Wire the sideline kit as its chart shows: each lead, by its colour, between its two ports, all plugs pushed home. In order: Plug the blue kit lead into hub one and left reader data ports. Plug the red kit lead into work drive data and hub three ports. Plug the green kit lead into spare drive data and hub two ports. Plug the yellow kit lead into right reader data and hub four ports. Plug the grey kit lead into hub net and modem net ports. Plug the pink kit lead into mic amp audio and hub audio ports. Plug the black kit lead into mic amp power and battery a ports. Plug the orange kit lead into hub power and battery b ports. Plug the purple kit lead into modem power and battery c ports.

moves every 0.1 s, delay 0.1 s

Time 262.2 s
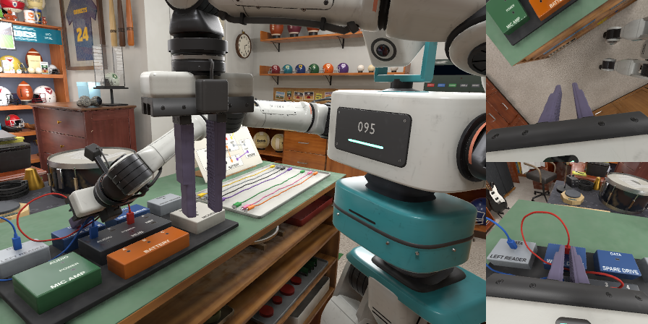C513 R407580426434557549560501580011e493518451 L490542351500600500586500552026e558486323

hold
R500505501 L498501500499500500495
R500501501499500498514 L498501500498500499500
R500500501500500499513 L499500500497500498500
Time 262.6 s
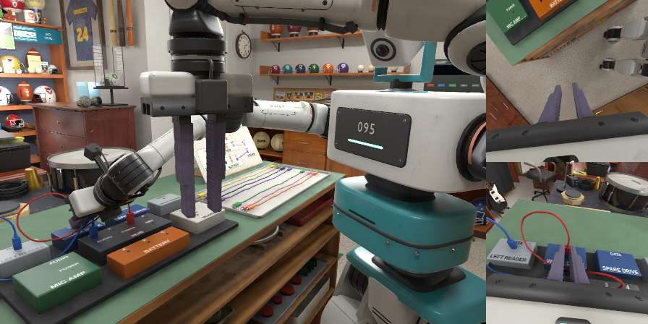C513 R407580426434558548559500580011e493518451 L489542351500600499586500552026e558486323

R501498500 L500500500497500498500
R506492497500500500500 L500500500497500499500
R511483491 L500500500497500499500
R515473488 L500500499497500498500
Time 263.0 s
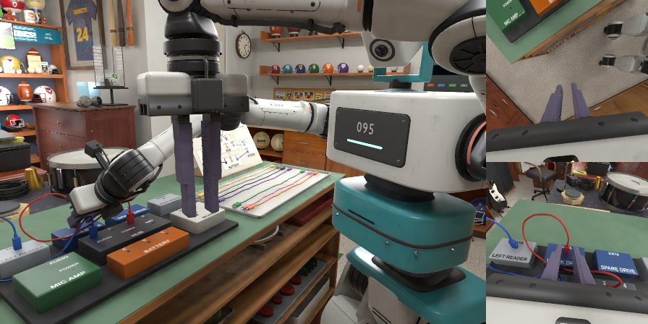C513 R410577425435558548560500580024e493515452 L489542351503600494586500552021e556486326

R516465488500499499500 L500500499497499498500
R515463493499495497500 L499500500497499498500
R513466499497491495500 L500500500497500499500
R511476505495486493500 L500500501497500499500
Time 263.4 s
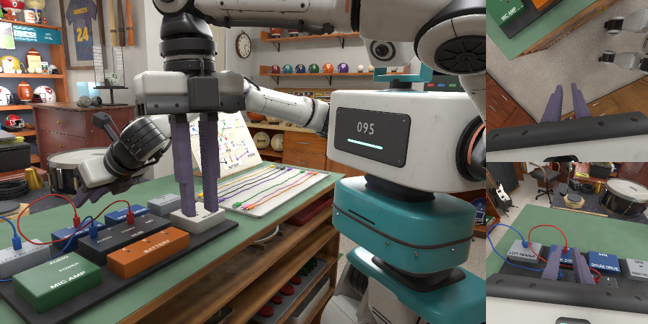C513 R416563421434561544555500584024e494506455 L489542350506599491585500553021e554486328

R509485510495481490493 L500500500497500498500
R509490512495479488500 L499500500497500498500
R509491512495478488500 L499501501497500498500
R510491512496478488500 L500500500497500498500
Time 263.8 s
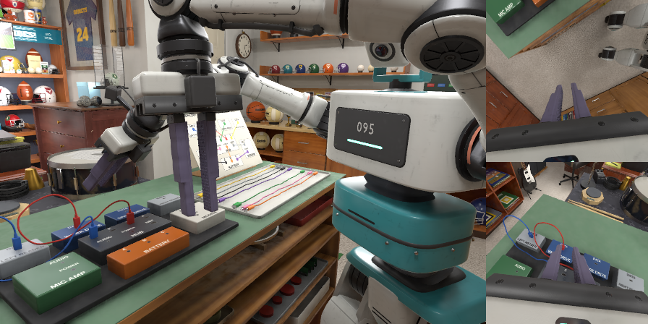C513 R420556426435574517525500597018e494495483 L489542351509599486585500553021e552486332

R509491513498478488500 L500500500497500498500
R509491512499478487500 L500500500497499499500
R509492512500477487500 L500501499497499499500
R509492512501477487500 L500500499497500498500
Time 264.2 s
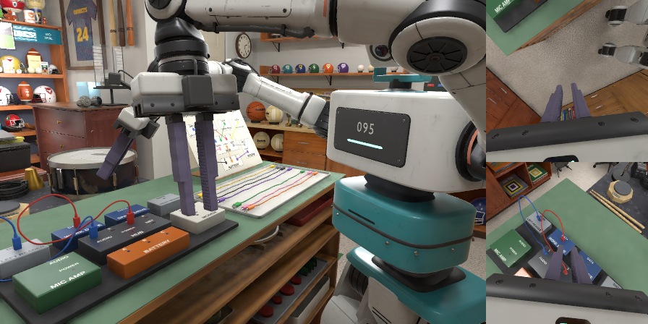C513 R424552431446584498496500600017e496496496 L489542351511598482585500553021e551486334

R509491513502478487500 L499500500497500498500
R509491513503478488500 L499500500497500498500
R509492512504477488500 L500500500497500498500
R509492512506477488500 L500500500497500499500
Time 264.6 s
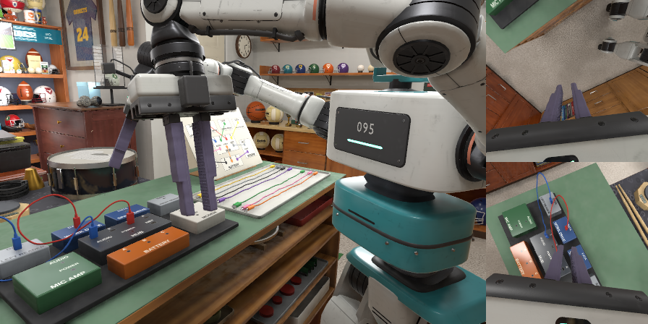C513 R428548437468594485459500591017e498498503 L489542350515596477585500553021e548486338

R510492512507478489500 L500500500497500499500
R510491512507478490500 L500500500497500498500
R509491513508478490500 L500500500497500498500
R508492511508480492500 L499501500497500498500
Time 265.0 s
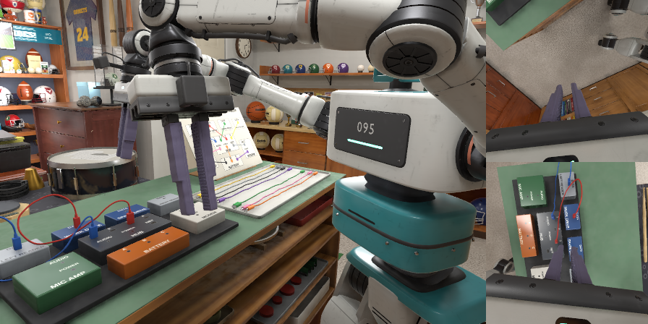C513 R432544442486598487434500575017e496497499 L489542350517595474585500553021e547486340

R507494508507484494500
R504497505504491497500
L501499500499500500500
hold
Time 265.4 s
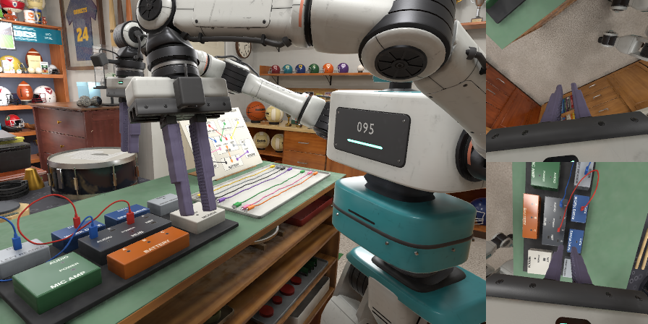C513 R434542445495600493421500561017e495496493 L489542350518594472585500553021e546487343

L500500500
hold
B500500496
B500500488
B500500479
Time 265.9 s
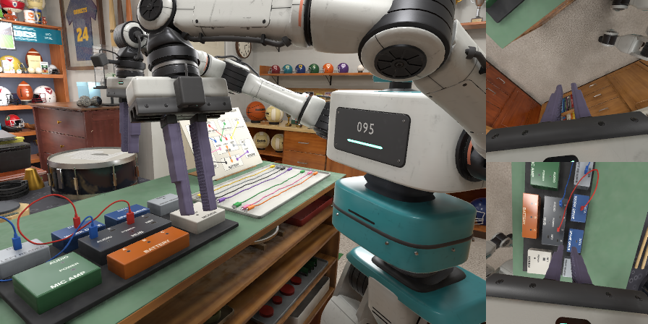C513 R434542446495600493421500562017e495496493 L488542351518594471585500553021e546487343

R500500501 B500500471
R500500501 L499500501 B500500463
R500500501 B500500456
L500500501 B500500449
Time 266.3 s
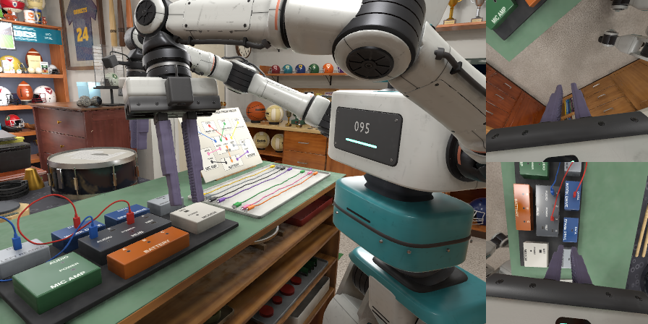C513 R437542462494600494428500569017e504496505 L481542362515594469590500544021e536487350

R501500501 L500500501 B500500443
R501500501 B500500437
L500500501 B500500431
R500500501 B500500427
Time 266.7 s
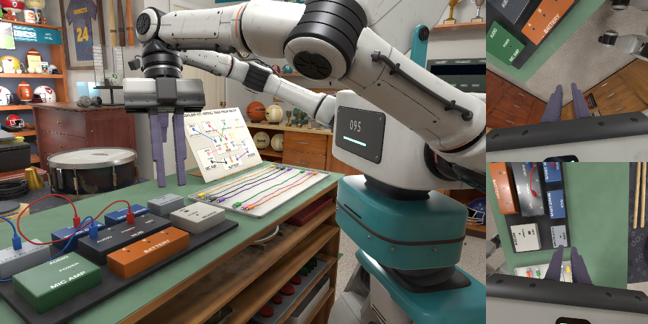C513 R446542491493600495441500581017e521496522 L472542385509594467596500527021e523487364

B500500423
B500500421
B500500419
B500500418
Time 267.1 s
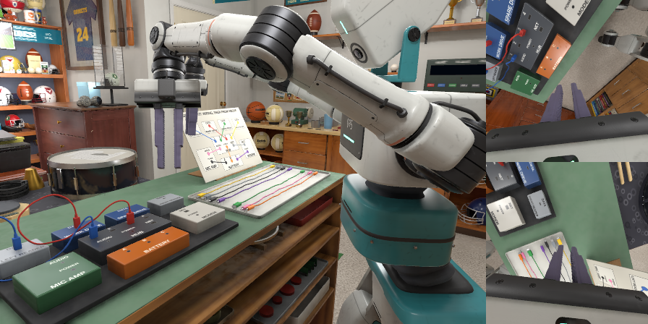C513 R462542521492600496459500591017e539496535 L466542412503594466600500507021e513487378

B500500418
B500500419
R500500500500500499500 B500500420
B500500423
